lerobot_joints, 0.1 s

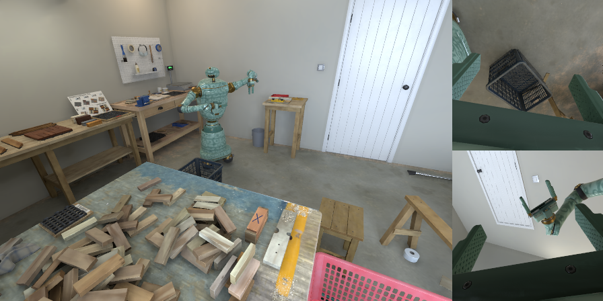R joints 64 55 -55 112 163 -48 114, 483 -78 986, 1 100 0, -100 1 0, 110. L joints 154 67 -113 115 146 -106 153, 472 298 1057, 23 -15 -96, 92 -30 26, 110. Torso joints 200. Base. Camera 2424 -1142 1511, -79 43 -44, 50 86 -4
{"right_j1.pos": 63.5, "right_j2.pos": 55.0, "right_j3.pos": -54.9, "right_j4.pos": 112.3, "right_j5.pos": 162.7, "right_j6.pos": -48.3, "right_j7.pos": 114.3, "right_grip.pos": 100, "left_j1.pos": 153.9, "left_j2.pos": 66.7, "left_j3.pos": -112.9, "left_j4.pos": 115.4, "left_j5.pos": 145.9, "left_j6.pos": -105.8, "left_j7.pos": 152.6, "left_grip.pos": 100, "t1.pos": 200.4, "forward.pos": 0.0, "left.pos": 0.0, "turn_left.pos": 0.0}

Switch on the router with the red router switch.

{"right_j1.pos": 63.5, "right_j2.pos": 54.9, "right_j3.pos": -54.9, "right_j4.pos": 112.1, "right_j5.pos": 162.7, "right_j6.pos": -48.4, "right_j7.pos": 114.3, "right_grip.pos": 100, "left_j1.pos": 153.9, "left_j2.pos": 66.6, "left_j3.pos": -112.9, "left_j4.pos": 115.3, "left_j5.pos": 145.9, "left_j6.pos": -105.8, "left_j7.pos": 152.5, "left_grip.pos": 100, "t1.pos": 200.4, "forward.pos": 6.3, "left.pos": 3.6, "turn_left.pos": 0.0}
